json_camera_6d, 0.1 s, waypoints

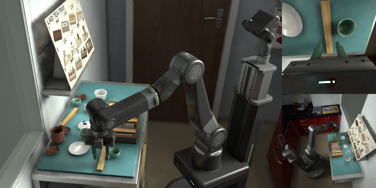R -160 251 1258, -2 85 52, 100 5 -5, 40. Base. Camera 927, 2 -85 -52
{"arm": {"position": [-0.160, 0.251, 1.258], "rotation": [0.070, -0.522, 0.850, 0.997, 0.053, -0.050], "gripper": 0.040}, "base": [0.000, 0.000, 0.000]}

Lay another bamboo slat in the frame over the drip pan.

{"arm": {"position": [-0.161, 0.265, 1.266], "rotation": [0.069, -0.522, 0.850, 0.997, 0.053, -0.049], "gripper": 0.040}, "base": [0.000, 0.000, 0.000]}
